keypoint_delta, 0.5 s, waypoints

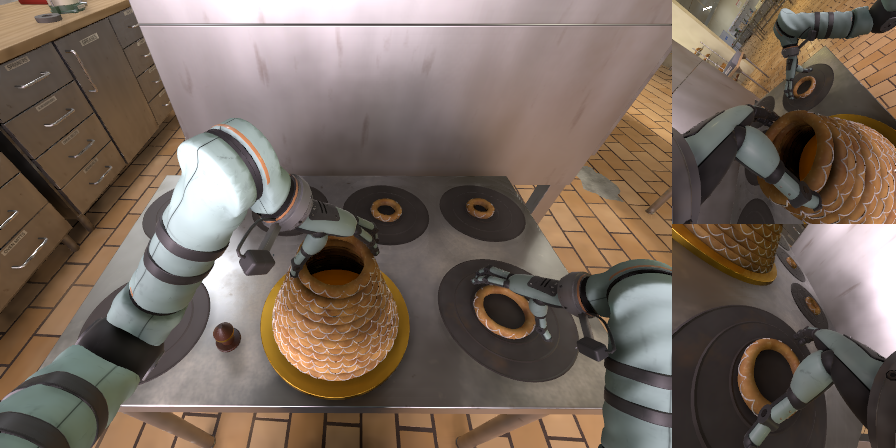R 312 498 259, -2 100 2, -60 -3 80, 81, tips 13 -30 90, 18 109 91, 3 110 92. L 0 338 251, 2 100 1, -94 2 -34, 81, tips 14 20 98, 18 -97 100, 3 -96 102. Base. Head 0 33. Camera 517, 0 72 69, 100 0 0

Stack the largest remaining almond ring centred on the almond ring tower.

R500500500t500500500i500500499m500500500 L500507500500499500500499500t500486505i499511504m500506501 B500500500
